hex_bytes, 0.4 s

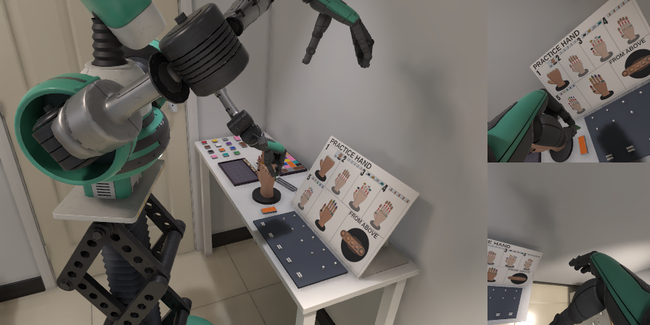R 196 162 777, 0 100 0, 100 0 -5, 96, tips 15 -12 123, 21 106 124, 4 106 125, -13 107 122, -28 104 102. L 108 575 1013, 7 100 2, -89 7 -44, 0, tips 15 -41 124, 17 -53 126, 6 -45 63, -10 -42 56, -22 -42 51. Base. Camera 792, 1 47 88, 100 -1 0

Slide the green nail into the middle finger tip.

80080080080080080000080080080080080080080080080080080080080080080040966E6768B07F6727FFF800800800800800800800800800800800800800800800800800800
